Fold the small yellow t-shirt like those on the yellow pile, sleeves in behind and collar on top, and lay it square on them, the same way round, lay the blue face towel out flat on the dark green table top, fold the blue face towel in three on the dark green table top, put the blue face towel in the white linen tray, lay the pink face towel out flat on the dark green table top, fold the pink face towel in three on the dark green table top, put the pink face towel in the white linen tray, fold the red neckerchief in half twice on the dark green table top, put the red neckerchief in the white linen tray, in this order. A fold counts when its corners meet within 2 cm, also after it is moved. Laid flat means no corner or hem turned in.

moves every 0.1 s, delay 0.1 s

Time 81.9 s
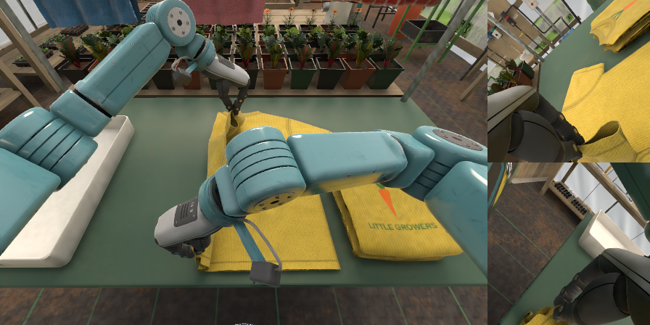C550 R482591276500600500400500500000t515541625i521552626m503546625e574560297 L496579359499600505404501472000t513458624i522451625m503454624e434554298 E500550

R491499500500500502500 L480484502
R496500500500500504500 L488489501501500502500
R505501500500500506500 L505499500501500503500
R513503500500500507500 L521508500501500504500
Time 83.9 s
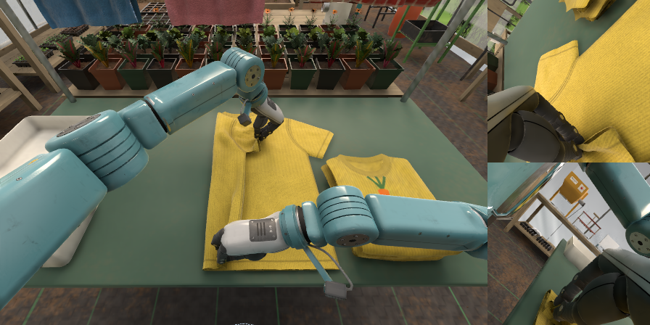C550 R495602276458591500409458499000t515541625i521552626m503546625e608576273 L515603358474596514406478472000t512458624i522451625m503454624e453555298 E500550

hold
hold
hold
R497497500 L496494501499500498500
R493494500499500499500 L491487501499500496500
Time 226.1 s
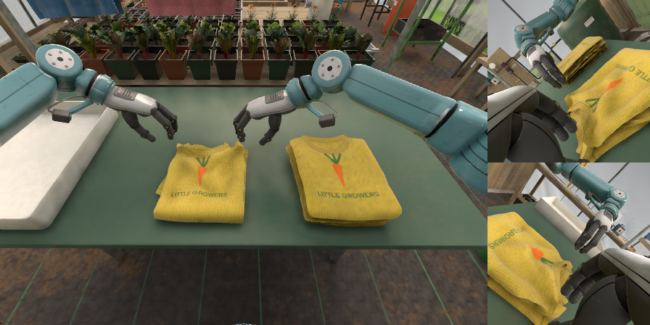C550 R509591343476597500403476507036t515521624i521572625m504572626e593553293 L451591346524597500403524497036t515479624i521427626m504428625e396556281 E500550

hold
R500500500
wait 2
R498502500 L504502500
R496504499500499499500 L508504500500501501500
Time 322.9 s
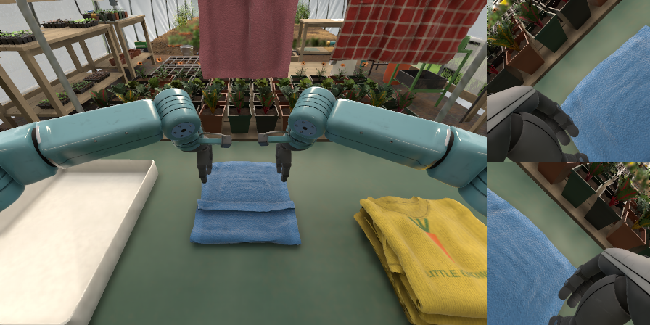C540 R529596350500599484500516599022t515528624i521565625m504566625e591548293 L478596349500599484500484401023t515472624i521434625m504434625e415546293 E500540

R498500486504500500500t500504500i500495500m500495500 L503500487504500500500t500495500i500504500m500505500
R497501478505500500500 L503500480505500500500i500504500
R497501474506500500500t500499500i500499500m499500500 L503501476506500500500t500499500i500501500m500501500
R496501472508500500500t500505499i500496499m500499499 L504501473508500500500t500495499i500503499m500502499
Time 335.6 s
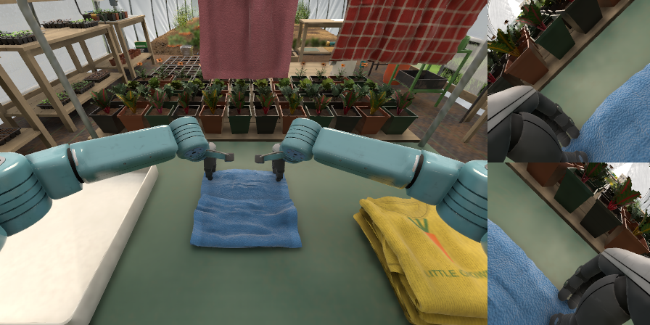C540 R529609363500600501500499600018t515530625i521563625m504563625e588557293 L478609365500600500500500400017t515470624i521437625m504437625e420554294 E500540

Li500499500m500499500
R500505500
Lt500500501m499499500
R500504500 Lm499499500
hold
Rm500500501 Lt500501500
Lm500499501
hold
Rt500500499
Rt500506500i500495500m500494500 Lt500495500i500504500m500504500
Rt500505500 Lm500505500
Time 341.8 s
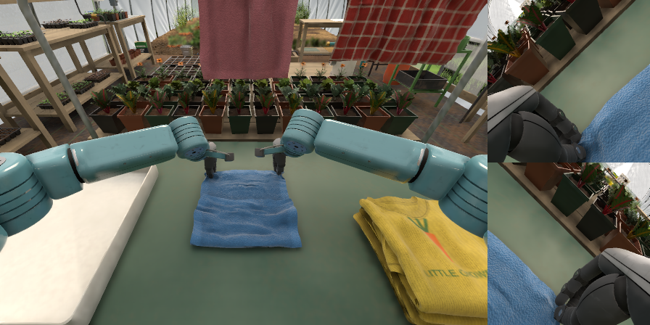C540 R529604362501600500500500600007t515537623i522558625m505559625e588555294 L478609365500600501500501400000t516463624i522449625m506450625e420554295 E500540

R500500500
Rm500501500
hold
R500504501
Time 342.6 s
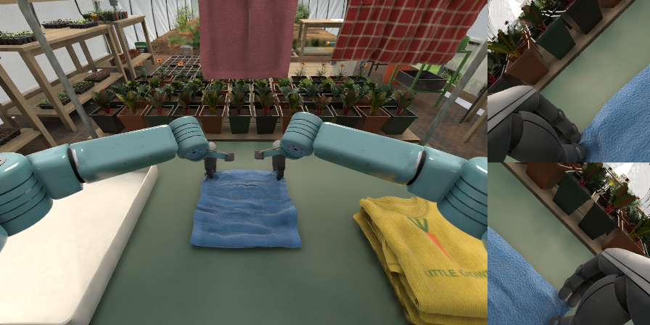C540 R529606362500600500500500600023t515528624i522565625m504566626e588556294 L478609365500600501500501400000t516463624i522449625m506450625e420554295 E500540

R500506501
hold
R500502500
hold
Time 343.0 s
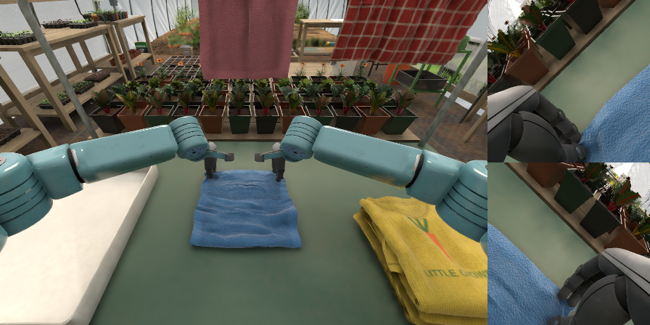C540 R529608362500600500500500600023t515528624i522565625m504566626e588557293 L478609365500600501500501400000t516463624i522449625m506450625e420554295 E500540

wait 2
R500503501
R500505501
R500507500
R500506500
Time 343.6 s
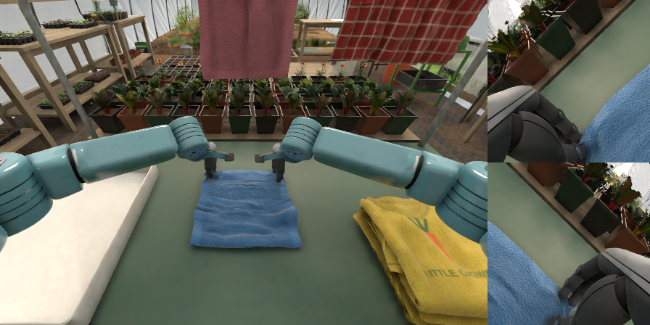C540 R529609363500600500500500600023t515528624i522565625m504566625e588557293 L478609365500600501500501400000t516463624i522449625m506450625e420554295 E500540

Ri499501500
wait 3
R500504500i500501501
hold
hold
Rt500505500i500496500m500495500
Ri500494500
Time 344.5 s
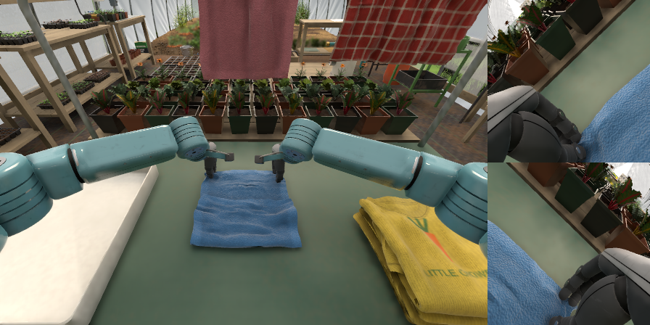C540 R529609363500600500500500600022t515528624i521565626m504565625e588558293 L478609365500600501500501400000t516463624i522449625m506450625e420554295 E500540

Rt500505500m500495500
R501504499t500505500i500494500m500495500
Rt501505500i500494500m500495500
Rt501505500i500493500m500495500
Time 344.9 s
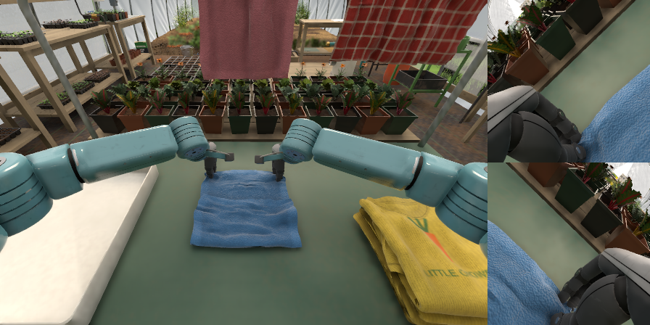C540 R529609362499600500500500600011t515532625i521559626m504559625e588558293 L478609365500600501500501400000t516463624i522449625m506450625e420554295 E500540

Rt500506500i500493500m500495500
Rt500506500i500492499m500495500
Rt500507500i500492498m500494500
Rt500503499m500494499
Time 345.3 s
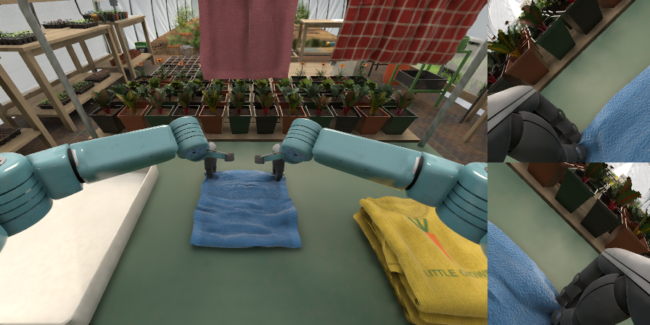C540 R529609362499600500500500600003t515535626i521553626m504555626e588558293 L478609365500600501500501400000t516463624i522449625m506450625e420554295 E500540

Ri500496499m500493499
R500504500t501512497i499493498m500496498
Rt502525492i498485494m500493496
Rt504536485i497478490m501490494
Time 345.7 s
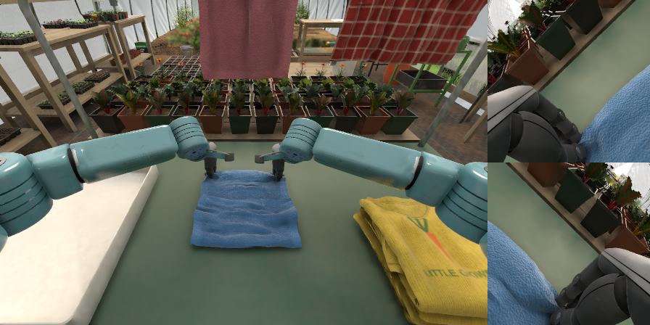C540 R529609362500600500500500600002t515535626i521552626m504552626e588558293 L478609365500600501500501400000t516463624i522449625m506450625e420554295 E500540

R501504500t505539482i498475488m501488493
hold
hold
R501504499
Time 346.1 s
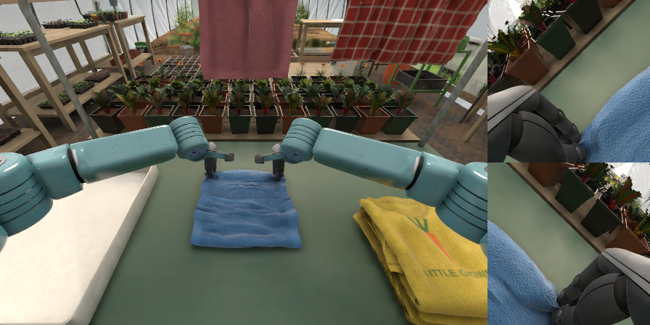C540 R529609362500600500500500600000t514536626i521551626m502550625e588558293 L478609365500600501500501400000t516463624i522449625m506450625e420554295 E500540

hold
hold
R500505499
hold
R500504499
Ri497475487
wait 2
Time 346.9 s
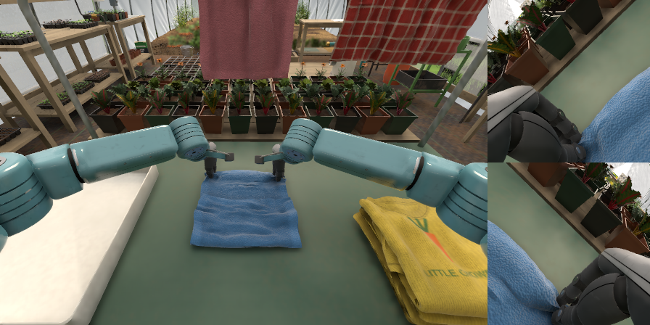C540 R529609362500600500500500600000t514536626i522552626m502550625e588558293 L478609365500600501500501400000t516463624i522449625m506450625e420554295 E500540

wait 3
R501502500 L500501500
R501499502 L500498501
R501497506501500499500 L500497505501500500500
R501496510502500499500i496475488 L499496509m499510495
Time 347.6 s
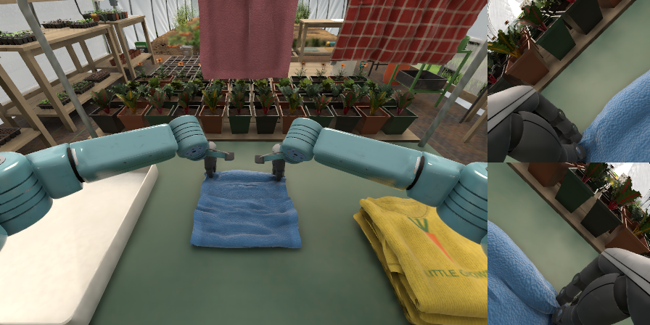C540 R529608362500600500500500600000t514537626i522551626m502550625e588557293 L478608365500600500500500400000t517463624i522449625m506450625e421554294 E500540

R500497512502500500500 L499497511502500500500
R500498513502499500500 L500498511
R500500513t506539482m503490495 L500500512501500500500
R500500513502500500500 L500500512501500500500
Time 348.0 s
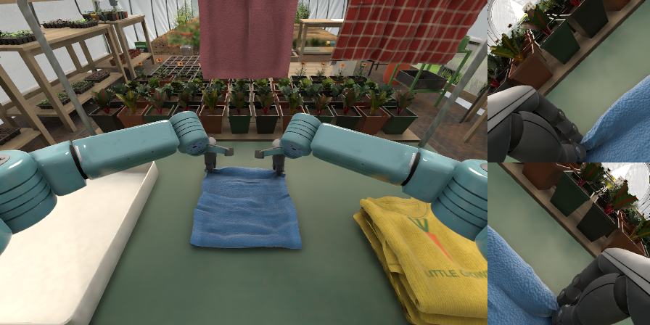C540 R529607367500600502499498600000t513536626i522550626m502549625e586557294 L478607369500600502500502400000t517462624i522449625m505452624e422554295 E500540

R500500513 L499500511502500500500
R500501512t506539481 L500500510i497521489
R500501509i496475487m502489494 L500501508
R500500506 L500501506
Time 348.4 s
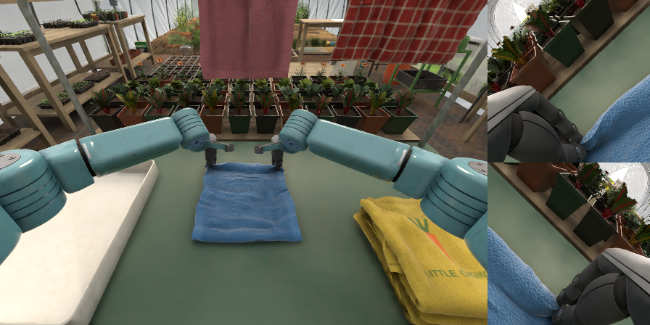C540 R529607372500600504499496600000t514537626i522551626m503550625e582557295 L478607374500600504500504400000t516462624i522449625m505452624e425554296 E500540

R500500503501500500500
hold
L500500500
hold
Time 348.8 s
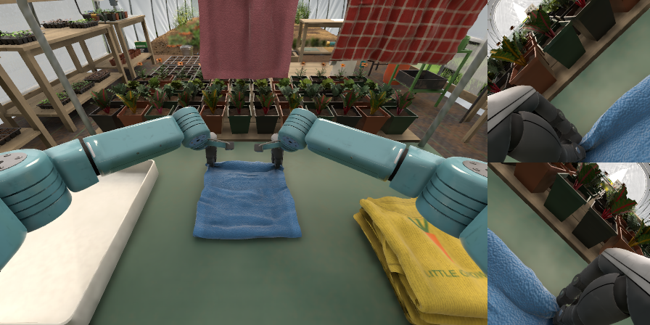C540 R529607374500600505499495600000t513537626i522550626m502549625e581557295 L478607375500600504500504400000t516462624i521449625m505452624e427554296 E500540

Rt506538482i496477488
Rt505528488i497485493m503495496 Lt502477490i499514493m499503497
R500499500t503508496i499501498m502505499 L500499500t500494497i500499498m499492500
R500497500t502494499i499513501m502512500 L500497500t499507500i499486501m499485501
R500494500499500501500t501491499i496515500m501514500 L500494500t498510501i498487500m500485502
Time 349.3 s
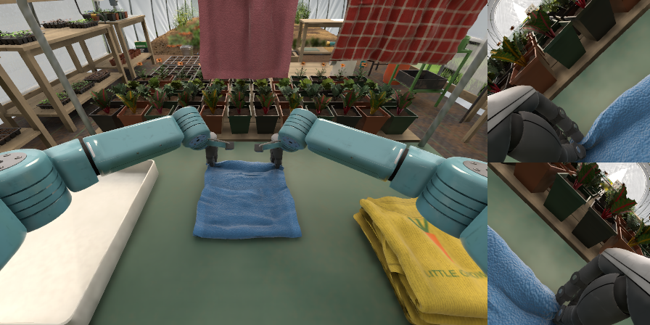C540 R529607374500600505499495600000t513538625i524551625m504553625e581557295 L478607375500600504500504400000t516461623i523446625m504448623e427554296 E500540

R500489499t502489500i497515500m501512501 L500489499t499512501i498488500m500489501
R500485498499500500500t501494500i499507500m500505501 L500486497499500500500t500505501i500496500m500496501
R500484495498500500500t500498500i500502500 L500485494498500500500t500501500i500500501m500499500
R500487493498500500500i500498500 L500487492498500500500i500502500
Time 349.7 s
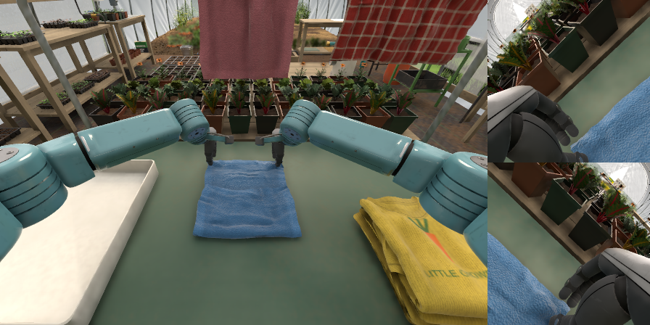C540 R529602373500600503500497600022t515529624i521566625m504566626e582555295 L478602374500600504500504400022t515472624i521434625m504435625e426552296 E500540

R500493495t500501500i500498500 L500492495
R500497498
hold
hold
R500499495499500500500t500497500i500503500m500502499e503496500 L501499494499500500500t500503500i500496500m500497500
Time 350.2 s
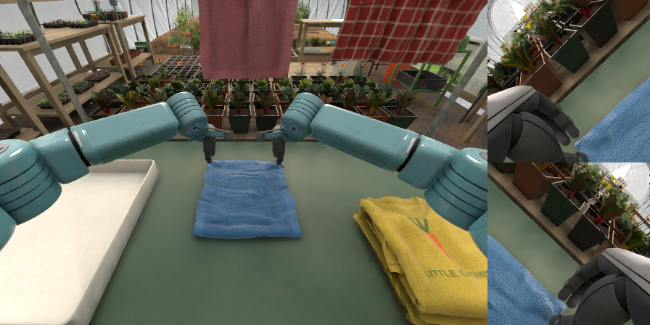C540 R529599371500600502500498600020t515529624i521564625m504565626e583553295 L478599373500600502500502400020t515471624i521436625m504435625e424550296 E500540

R499498488t500491500i500509500m500508499 L501498487498500500500t500509500i500491500m500491500e493495499
R499497481498500500500t500486500i500514500m500513500 L501497481498500500500t500514500i500486500m500486500
R499498477498500500500t500483500i500517500m500517500 L501497477498500500500t500517500i500483500m500483500
R499499475498501499500t500482500i500517500m500518500 L501498475497500500500t500518500i500482500m500483500
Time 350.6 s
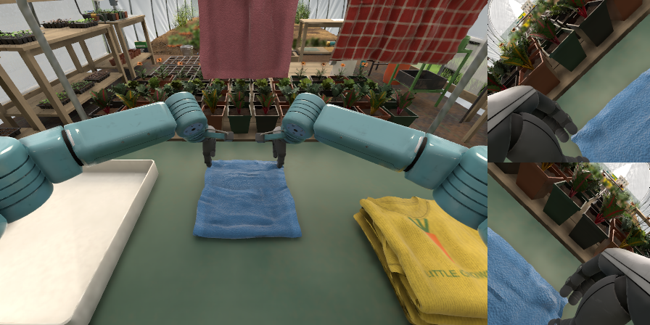C540 R529598366500600500500500600035t515522624i521572625m504572625e586552295 L478598368500600500500500400036t515479624i521428625m504427625e422549295 E500540

R498499474497501499500t500482500i500517500m500517500 L502499475497500500500t500514500i500486500m500487500
R499500475497500500500 L502500476497500500500m500492500
R499501475m500506500 L502501476
R499503475498500500500e510499496 L502503476
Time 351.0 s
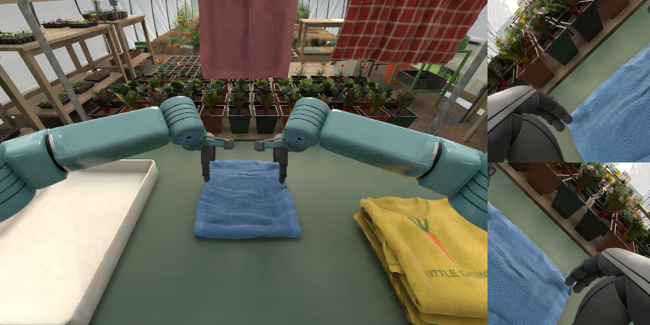C540 R528597356500600497500503600077t515501625i521593626m504593625e591553293 L479597357500600497500497400072t515496625i521409625m504410625e417549294 E500540

R499504475 L501505477498500501500t500501500
R499507479 L501508480e494500497
R499511484498500500500 L501511484498500500500
R500512491 L500511491
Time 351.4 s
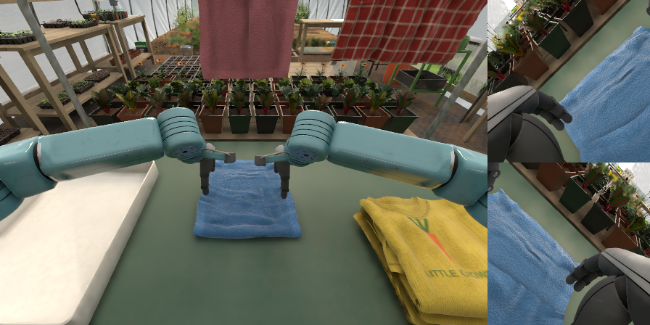C540 R528599345500600496500504600081t515498624i521594626m504595625e595553291 L480600347499600495500495400075t515498624i521408625m504408625e413550292 E500540

R500511496 L500511497
R500507499
R500502500 L501502500
hold
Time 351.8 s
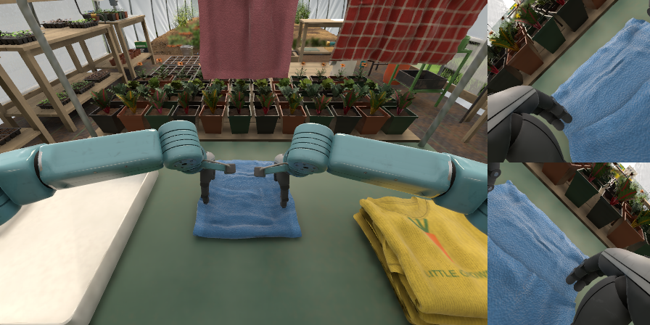C540 R528604343500600494500506600081t515498624i521595626m504595625e595556290 L480604345500600494500494400075t515498624i521408625m504408625e413552292 E500540

hold
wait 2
R500502500 L500502500
R500504500501500500500 L500504500501500500500
R500506500 L500506500
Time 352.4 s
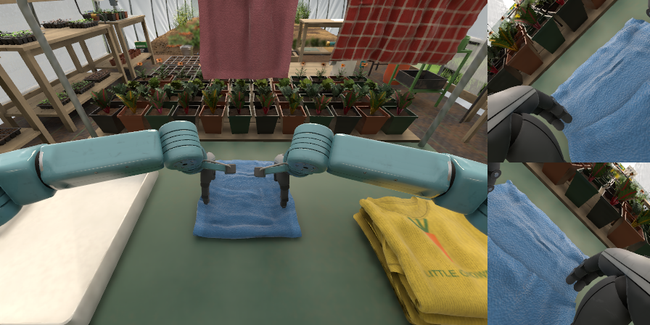C540 R528604343500600494500506600081t515498624i521595626m504595625e595556290 L480604345500600494500494400075t515498624i521408625m504408625e413552292 E500540

R500505500 L499505499501500500500
R500505500501499500500 L499505500
R500504500 L500505500501500500500
R500503500
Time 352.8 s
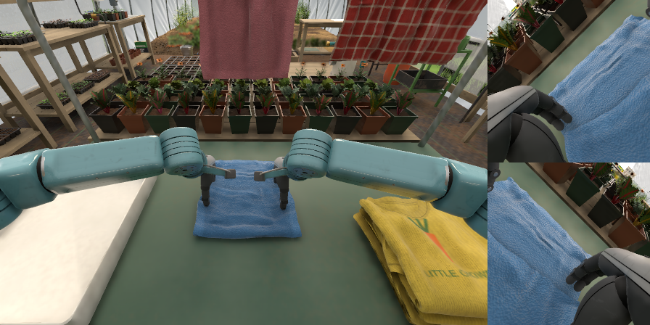C540 R528606343500600496500504600081t515498624i521595626m504595625e596557290 L480606345500600496500496400075t515498624i521408625m504408625e413553291 E500540

hold
hold
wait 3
R500499499
hold
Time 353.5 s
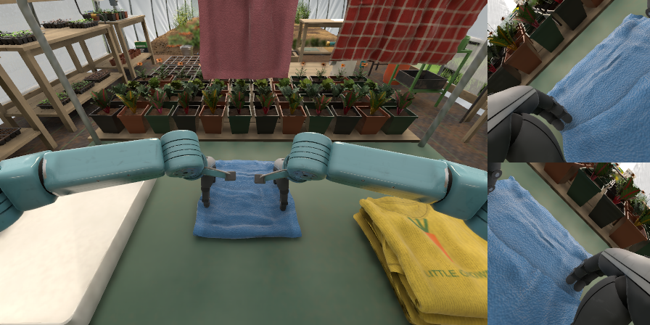C540 R528607343500600496499504600081t515498624i521595626m504595625e596557290 L480607345500600496500496400075t515498624i521408625m504408625e413554291 E500540

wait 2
R500501500 L500501500
R500503500 L500503500
R500505500 L500505500
R500506500 L500506500
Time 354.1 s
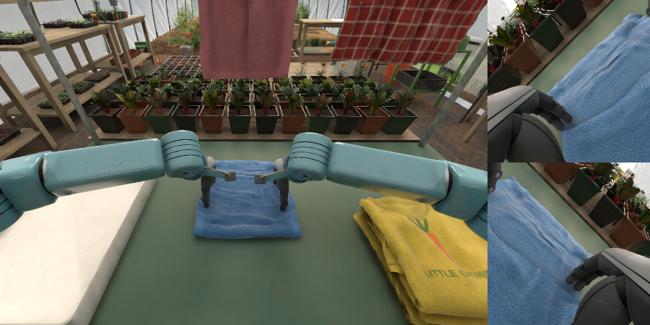C540 R528607343500600496500504600081t515498624i521595626m504595625e596558290 L480607345500600496500496400075t515498624i521408625m504408625e413554291 E500540

R500505500 L500505499
R500504500 L500504499
hold
L500503500t501500500
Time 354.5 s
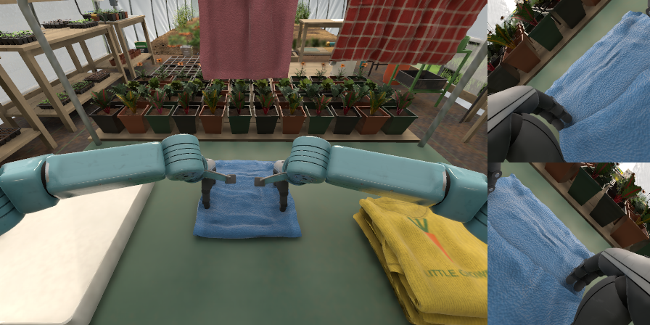C540 R528609343500600497500503600081t515498624i521594626m504595625e596559290 L480609345500600497500497400075t515498624i521408625m504408625e413555291 E500540

Rt500501500
hold
Li501501500m501500500
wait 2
R500502500 L500502500499500500500t501499500
R500502500498500500500t501501500 L500502500497500500500
Lt501499500m500500501
R500502500498500500500i501501499 L500502500
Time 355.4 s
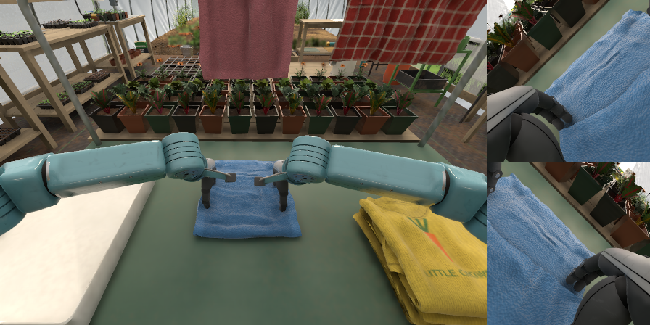C540 R528609343500600496500504600081t515499624i521595626m504595625e595558290 L480609345500600495500495400075t515498624i522408625m505408625e413555292 E500540

Li499500500
hold
hold
Rt500499501i500502501m501502501 Lt501502500i500498500m500497500
Rt500493500i500508501m501509501 Lt501509500i500491500m500490500
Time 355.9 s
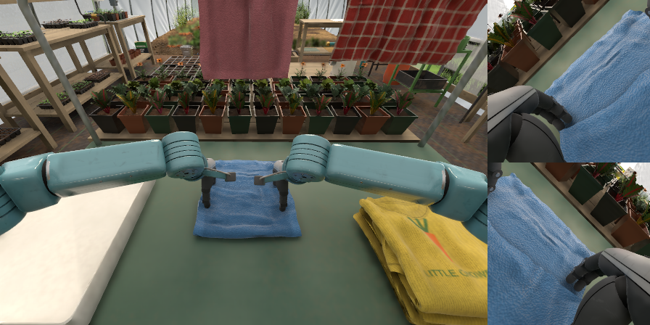C540 R528608343500600495500505600081t515499624i522595625m504595625e595558290 L480609345500600495500495400075t515498624i521408625m504408626e413554292 E500540

Rt500487497i500512498m501515500 Lt501515498i500485498m499482499
Rt500487496i500511497m501516499 Lt500517497i500485497m499480499
Rt500493498i499507497m500512499 Lt500513495i500489496m499483498
Rt500499500i499501500m500507499 L500503500t499503499i500498499
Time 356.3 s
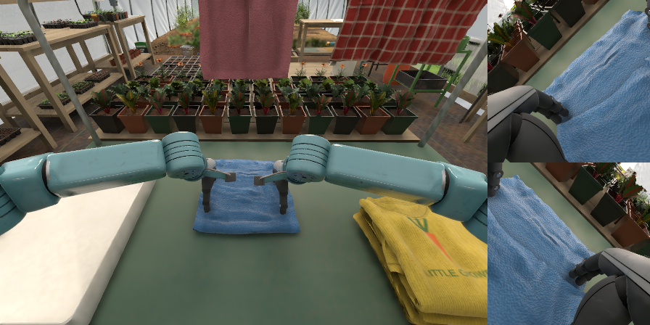C540 R528608343500600495500505600096t515487622i522607623m505609625e595558290 L480609345500600495500495400096t516514622i521393623m504391625e413554292 E500540

Rt500502501i500498501 Lt499497501i500502501m500495499
R501503500m500501500 Lt499495502i500503502m500499500
Ri500498501m500499500 Li500503502m500501501
Rm499498500 L500503500m501503501
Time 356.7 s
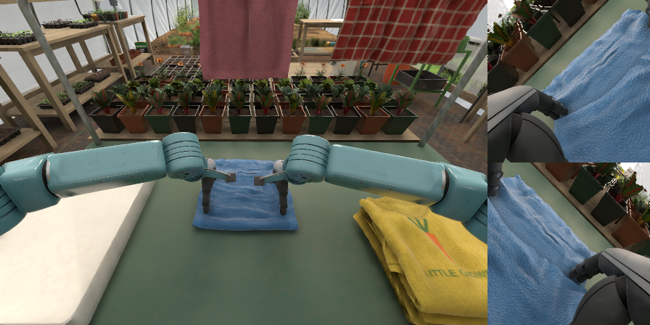C540 R528609343500600495499505600096t515487623i521607624m505613625e595558290 L480609345500600495500495400096t515513622i521392623m504386624e413555292 E500540

Rm499496500 Li500503501m501505501
R501503500m499495500 Lm501506501
Rm499495501 Lm501506501
R500503500m499495501 Lm500507501
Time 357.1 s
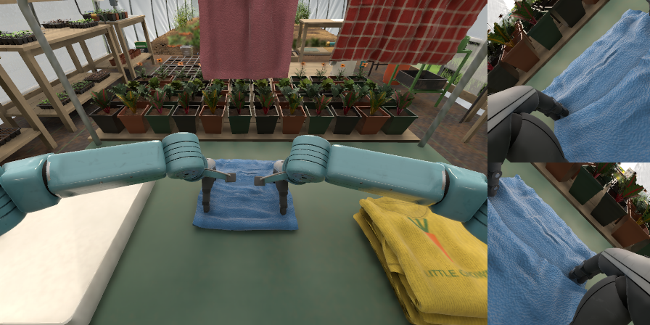C540 R528609343500600496499504600096t515488623i521606624m504610624e595558290 L480609345500600495500495400096t515512623i521394624m504388624e413555292 E500540

Rm500495502
Rm500494502 Lm500506501
R501504499 Li501501500m500506501
R501504499m500494501 Lm500506501
Rm500494501 Lm500505502
